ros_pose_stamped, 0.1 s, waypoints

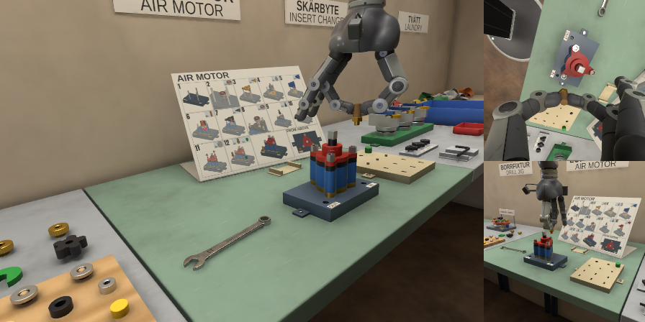R 461 -87 166, 4 2 -100, 94 32 4, 8, tips 0 -17 158, 30 99 175, 0 14 160, -30 98 176. Base. Camera 160 424 250, 76 -58 -28, -62 -78 -7
pose: {position: {x: 0.4615, y: -0.0873, z: 0.1664}, orientation: {x: 0.581, y: 0.814, z: 0.020, w: 0.010}}
gripper: {position: 0.0077}
thumb: {thumb_x: 0.0000, thumb_y: -0.0174, thumb_z: 0.1577}
index: {index_x: 0.0303, index_y: 0.0991, index_z: 0.1748}
middle: {middle_x: 0.0000, middle_y: 0.0136, middle_z: 0.1596}
ring: {ring_x: -0.0303, ring_y: 0.0977, ring_z: 0.1757}
base: {forward: 0.0000, left: 0.0000, turn_left: 0.000}

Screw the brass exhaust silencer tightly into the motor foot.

pose: {position: {x: 0.4515, y: -0.0319, z: 0.1620}, orientation: {x: 0.478, y: 0.878, z: 0.026, w: 0.006}}
gripper: {position: 0.0000}
thumb: {thumb_x: 0.0000, thumb_y: -0.0092, thumb_z: 0.1532}
index: {index_x: 0.0303, index_y: 0.0997, index_z: 0.1745}
middle: {middle_x: 0.0000, middle_y: -0.0002, middle_z: 0.1525}
ring: {ring_x: -0.0303, ring_y: 0.0976, ring_z: 0.1758}
